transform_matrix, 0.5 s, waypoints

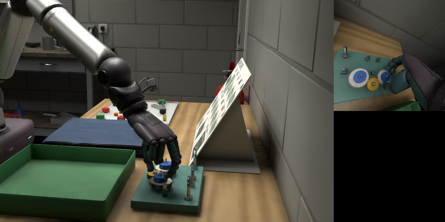R 627 -250 70, 2 3 -100, 88 -48 0, 35, tips 14 21 125, 24 72 126, 6 71 125, -10 43 57, -22 42 52. Base. Camera 735 -1097 412, -11 97 -24, 99 12 2
matrix: 0.483 0.876 0.016 0.627 0.875 -0.483 0.031 -0.250 0.035 -0.001 -0.999 0.070; gripper: 0.035; thumb: 0.014 0.021 0.125; index: 0.024 0.072 0.126; middle: 0.006 0.071 0.125; ring: -0.010 0.043 0.057; little: -0.022 0.042 0.052
base: 0.000 0.000 0.000

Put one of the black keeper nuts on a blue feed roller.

matrix: 0.367 0.930 0.006 0.605 0.930 -0.367 0.025 -0.051 0.026 -0.003 -1.000 0.109; gripper: 0.038; thumb: 0.015 0.021 0.125; index: 0.024 0.073 0.125; middle: 0.006 0.074 0.125; ring: -0.010 0.041 0.065; little: -0.021 0.039 0.058
